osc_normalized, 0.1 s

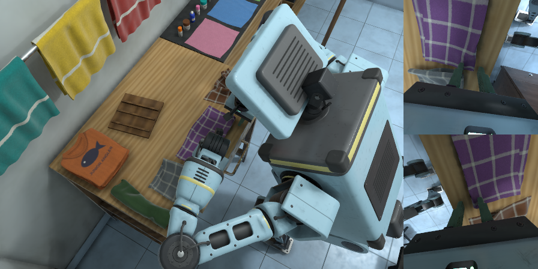R 391 -12 822, 15 0 -99, 99 0 15, 32. L 389 215 821, 16 0 -99, -99 0 -16, 32. Base. Camera 180 563 1811, 26 -40 -88, -86 -51 -2

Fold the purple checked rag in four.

[-0.011, 0.000, 0.049, 0.000, 0.056, 0.001, 0.38, -0.011, 0.000, 0.046, -0.001, 0.054, 0.008, 0.38, 0.000, 0.000, 0.000]
